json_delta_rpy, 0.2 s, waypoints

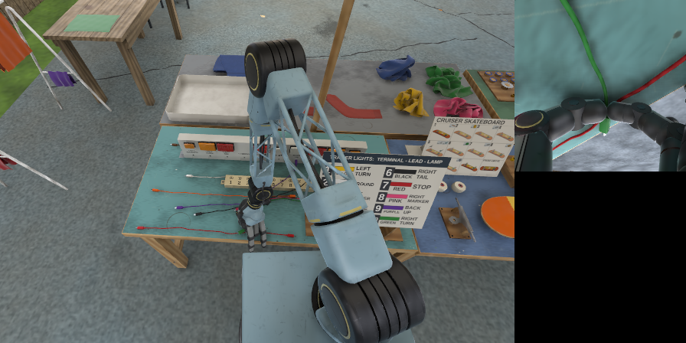R 400 247 854, -23 26 -94, -83 -55 5, 0, tips 0 -5 156, 30 107 171, 0 17 158, -30 97 176. Base. Head -2 57. Camera 10 201 1908, 55 -1 -83, -3 -100 0

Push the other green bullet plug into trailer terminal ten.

{"arm": {"position": {"x": 1.7, "y": 1.2, "z": 12.8}, "rotation": {"roll": 0.5, "pitch": -0.3, "yaw": 0.3}, "thumb": {"thumb_x": 0.0, "thumb_y": 6.3, "thumb_z": -3.8}, "index": {"index_x": 0.0, "index_y": -6.5, "index_z": 3.7}, "middle": {"middle_x": 0.0, "middle_y": -11.7, "middle_z": -4.9}, "ring": {"ring_x": 0.0, "ring_y": -0.4, "ring_z": 0.2}}, "head": {"pan": -0.1, "tilt": 0.0}}
